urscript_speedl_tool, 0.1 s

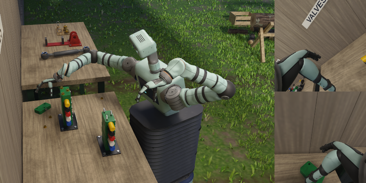R -537 1041 1707, -23 83 -52, -96 -10 28, 81, tips 13 -10 103, 20 89 104, 6 89 105. L 71 758 1219, -27 94 -18, 80 33 51, 81, tips 13 11 103, 20 -88 105, 5 -90 105. Base. Camera 1157, 2 51 86, 100 -4 0

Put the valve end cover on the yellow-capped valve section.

speedl(in_tool([-0.038, 0.014, 0.050, -0.21, 0.34, 0.44]), a=5) # right
rq_move(0) # right
set_thumb([0.000, 0.000, 0.000]) # right
set_index([0.000, 0.000, 0.000]) # right
set_middle([0.000, 0.000, 0.000]) # right
speedl(in_tool([0.000, 0.000, 0.000, 0.00, 0.00, 0.00]), a=5) # left
rq_move(0) # left
set_thumb([0.000, 0.000, 0.000]) # left
set_index([0.000, 0.000, 0.000]) # left
set_middle([0.000, 0.000, 0.000]) # left
set_base([0.000, 0.000, 0.00])
